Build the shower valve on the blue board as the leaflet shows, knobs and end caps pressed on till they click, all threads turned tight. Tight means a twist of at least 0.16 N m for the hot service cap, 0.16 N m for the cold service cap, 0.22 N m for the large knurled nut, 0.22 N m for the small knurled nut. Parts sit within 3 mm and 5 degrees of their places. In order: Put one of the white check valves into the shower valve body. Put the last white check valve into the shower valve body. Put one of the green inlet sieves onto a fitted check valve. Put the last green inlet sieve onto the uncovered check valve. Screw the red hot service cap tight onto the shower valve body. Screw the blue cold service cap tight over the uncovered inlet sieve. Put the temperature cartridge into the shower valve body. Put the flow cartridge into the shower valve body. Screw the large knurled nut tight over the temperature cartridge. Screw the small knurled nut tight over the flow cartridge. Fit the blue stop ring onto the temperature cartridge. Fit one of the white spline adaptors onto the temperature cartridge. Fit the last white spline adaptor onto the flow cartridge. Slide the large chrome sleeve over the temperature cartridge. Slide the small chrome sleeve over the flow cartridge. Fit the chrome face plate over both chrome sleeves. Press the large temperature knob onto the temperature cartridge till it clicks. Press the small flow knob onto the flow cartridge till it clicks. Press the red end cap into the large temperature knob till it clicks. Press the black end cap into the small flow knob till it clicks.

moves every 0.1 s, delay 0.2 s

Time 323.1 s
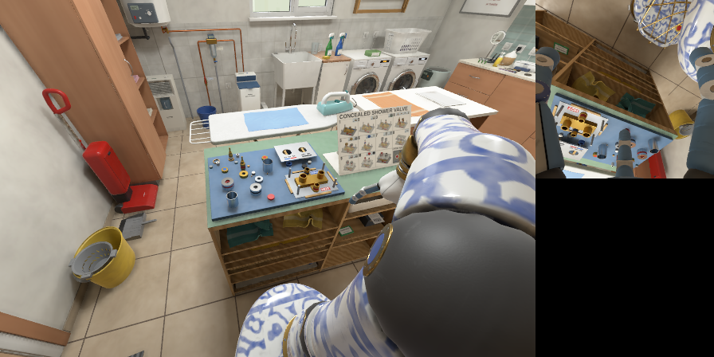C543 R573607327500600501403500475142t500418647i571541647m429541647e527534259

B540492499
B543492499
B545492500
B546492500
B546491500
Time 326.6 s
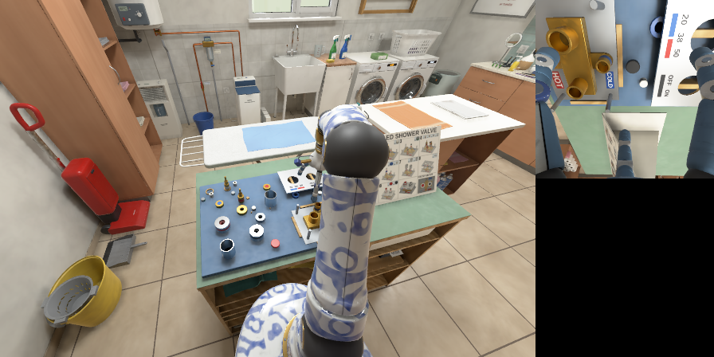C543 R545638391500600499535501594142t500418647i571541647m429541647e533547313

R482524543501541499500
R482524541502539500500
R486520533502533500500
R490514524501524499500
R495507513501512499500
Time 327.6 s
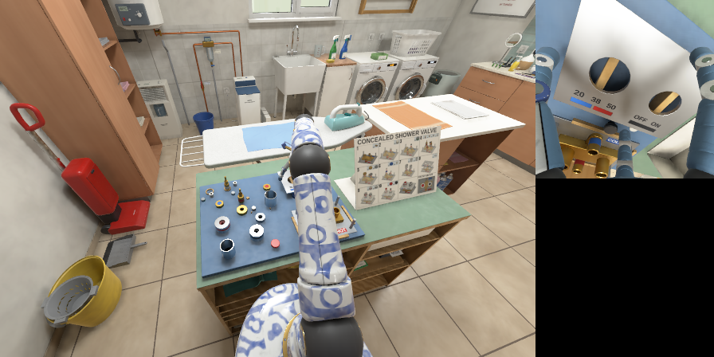C543 R533654419500600500597500525142t500418647i571541647m429541647e524575340

hold
Rt500495498i504503498m496502498
Rt500486492i513507493m487507493
Rt500478485i520511486m480512486
Rt500478483i520512484m480512484
Rt500485487m486508487
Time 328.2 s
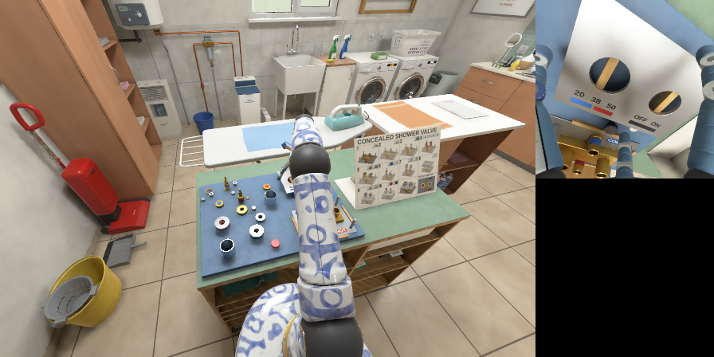C543 R533654419500600500597500525142t500409642i578545643m422545643e523575340

Rt500494494
Ri503502497m497502497
hold
R500501500t500503502i498498502m503498502
R501504499500500501500t500505504i496497503m505497503
R501508498t500505504i496497503m505497503
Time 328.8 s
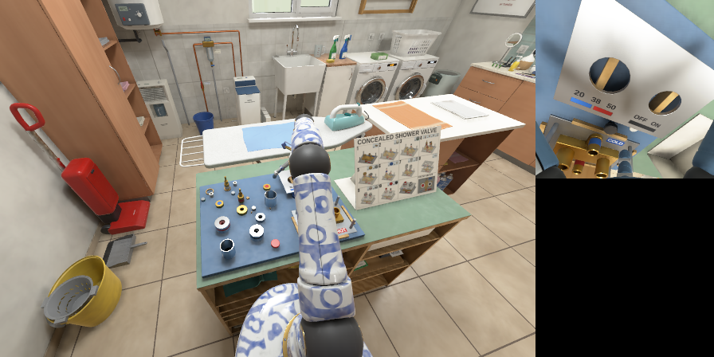C543 R533654419500600500597500525142t500391627i595555629m405555629e523575340

R500511498t500505504i496497502m503498502
R499513499t500501501i499499501
R500513500t500504503i494497505m507496505
R500511500t500500501i498499501m502499501
R500508500t500504503i492496505m507496505
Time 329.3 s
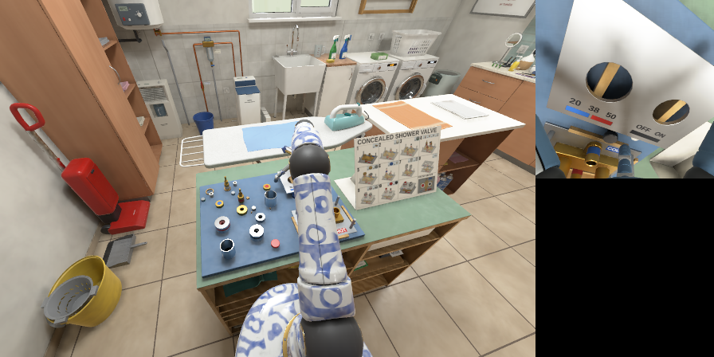C543 R533660418500600500597501525142t500397632i590551633m412551634e524575340

R500505500t500500501i501501499m497502498
hold
Rt500499499
R500500500t500504503i496497503m503498503
Rt500510507i491495507m509495507
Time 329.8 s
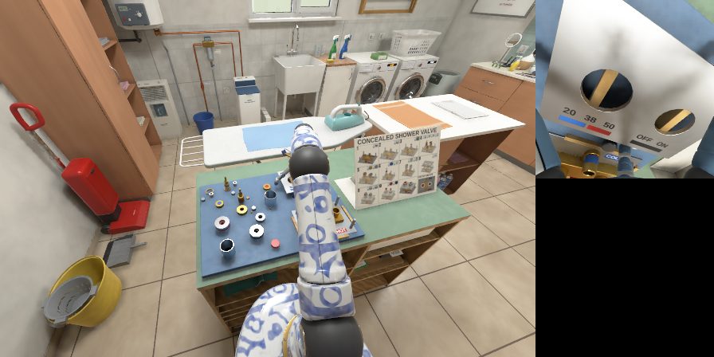C543 R533663419499600500597500525142t500399634i587550635m414550635e523577341

Rt500513509
Rt500512508i490495507m510494507
Rt500506504i498499501m502499501
Rt500499499i494497503m506497503
Rt500502499i488494505m513494505
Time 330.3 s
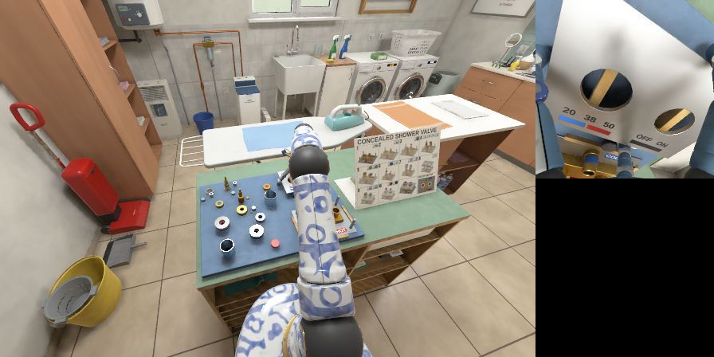C543 R533663419500600500597500525142t500413644i581546641m419546640e523577341

Rt500508501i481490508m519490508
Ri481490508m519490508
Rt500506502
Rm519492507
Ri482493507m519493507
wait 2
R497498501
R494496503i481494507
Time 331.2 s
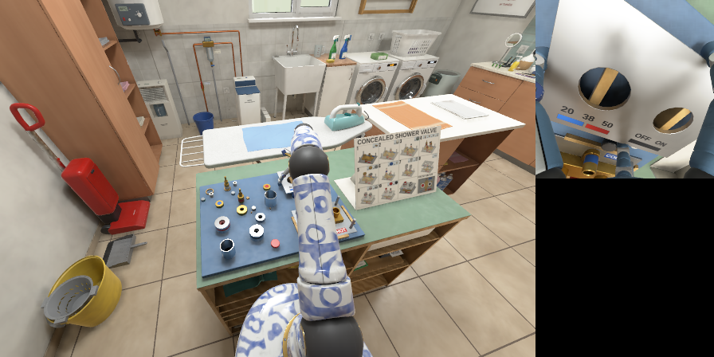C543 R533663419500600500597500525142t500416644i579543641m421542641e523577341

R487496508m518494507
R481497511
R484499510
R490501506
R496502502
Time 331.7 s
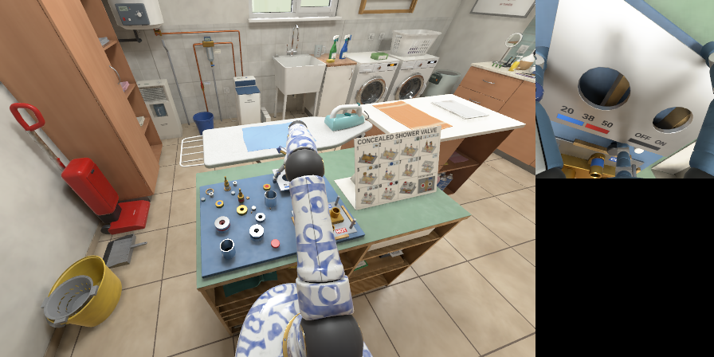C543 R526662422499600500597501525142t500416644i579542641m421542641e522580343

R499502500t500504502i486496506m514496506
R500501500t500501500i495499502m505499502
Rt500499500i501500500m499500500
Rt500499499i501500499m499500499
Rt500498499i501501499m499501499
Rt500498498i501501498m499501498
Rt500492495i504504496m496504496
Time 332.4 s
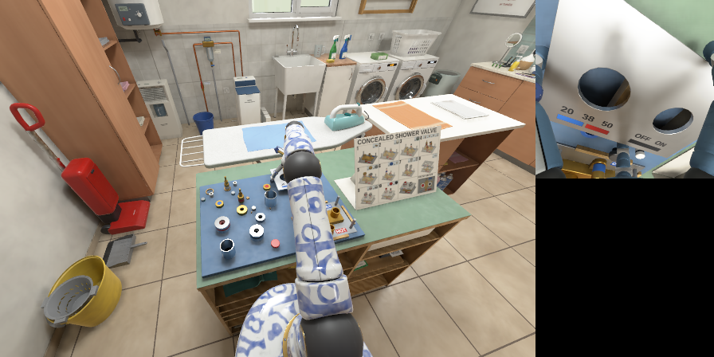C543 R525663423500600500597500525142t500414643i581543640m419543640e520583344

Rt500491495i505505495m495506495
Rt500492496i503504497m496505497
Rt500495498m499502500
Rm501500501
hold
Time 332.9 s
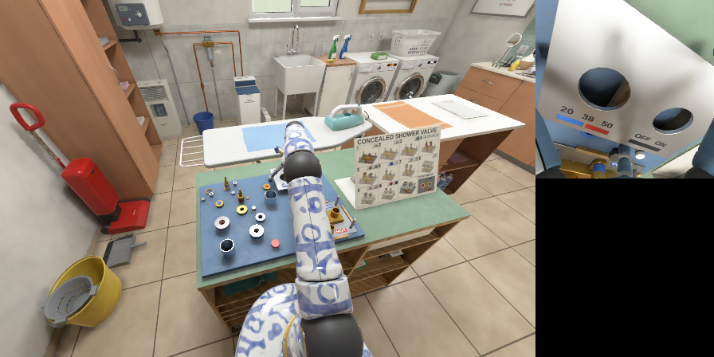C543 R525663423499600500597501525142t500404637i585548636m414549636e521583344

Rm501500500
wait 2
R500488500
R500477500500499500500t500503502i499500501m502499502
R500476499500495500500t500509506i494498505m507496506
R501480499500490500500t500512508i491496507m510495508
R502480499500486500500t500511507i491495507m510494507
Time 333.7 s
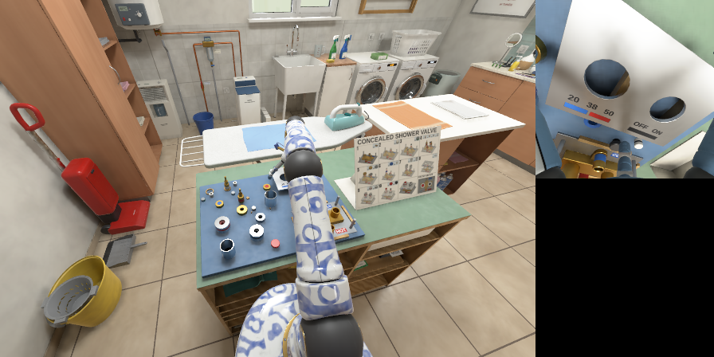C543 R525657423499600500596500527142t500404638i585548636m416548637e521581343

R502479498500484500500t500509505i491494507m511494506
R505478497500484500500t500508502i491495505m511494503
R509480495499484500500t500507501i490494503m509495502
R512484491499484500500t500505500i490494501m509495500
R515488489500483500500t500503500i490494500m510494500
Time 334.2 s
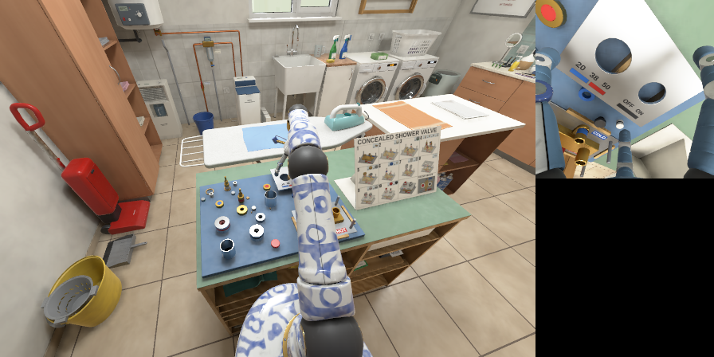C543 R527644422500600500583500556141t500421647i570540646m434539646e524576340

R517493488500484500500t500504500i490494500m510494500
R519498487499484500500t500509500i489494500m511494500
R519502487499483500500t500510500i489494500m511494500
R519504487500484500500t500509500i489494500m511494500
R519505488500484500500t500508500i489494500m511494500
